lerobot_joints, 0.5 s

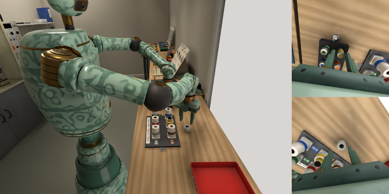R joints 76 24 -89 74 104 -94 -142, 530 -137 72, 1 0 -100, 67 -74 0, 46. L joints 91 20 -117 76 -106 73 -157, 516 130 58, 0 0 -100, -21 -98 0, 34. Torso joints 403. Base. Camera 234 -763 563, 13 88 -46, 98 -18 -6
{"right_j1.pos": 76.0, "right_j2.pos": 23.7, "right_j3.pos": -88.9, "right_j4.pos": 74.0, "right_j5.pos": 103.7, "right_j6.pos": -94.4, "right_j7.pos": -142.3, "right_grip.pos": 42, "left_j1.pos": 90.8, "left_j2.pos": 19.9, "left_j3.pos": -117.3, "left_j4.pos": 75.6, "left_j5.pos": -105.8, "left_j6.pos": 72.5, "left_j7.pos": -156.9, "left_grip.pos": 30, "t1.pos": 403.1, "forward.pos": 0.0, "left.pos": 0.0, "turn_left.pos": 0.0}

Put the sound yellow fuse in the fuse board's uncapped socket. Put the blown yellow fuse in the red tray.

{"right_j1.pos": 78.7, "right_j2.pos": 25.8, "right_j3.pos": -93.4, "right_j4.pos": 93.3, "right_j5.pos": 104.7, "right_j6.pos": -97.0, "right_j7.pos": -123.5, "right_grip.pos": 31, "left_j1.pos": 89.7, "left_j2.pos": 19.5, "left_j3.pos": -117.3, "left_j4.pos": 74.7, "left_j5.pos": -106.1, "left_j6.pos": 71.6, "left_j7.pos": -156.7, "left_grip.pos": 30, "t1.pos": 402.3, "forward.pos": 0.2, "left.pos": 0.0, "turn_left.pos": 0.0}
